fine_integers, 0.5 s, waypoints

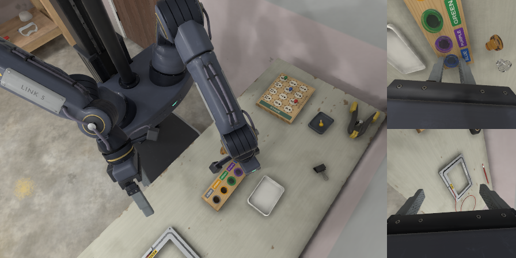R 433 -258 174, 60 -18 -78, 71 -34 62, 110. L 550 29 40, 9 23 -97, -92 38 0, 29. Camera 626 -242 722, -37 32 -87, 73 68 -6
43276,-25758,17406,21468,14030,5808,11000,55023,2866,3965,-16259,24353,2090,2883

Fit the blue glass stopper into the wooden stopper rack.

43281,-25757,17407,21465,14031,5804,11000,54996,2895,3737,-16260,24348,2080,3883
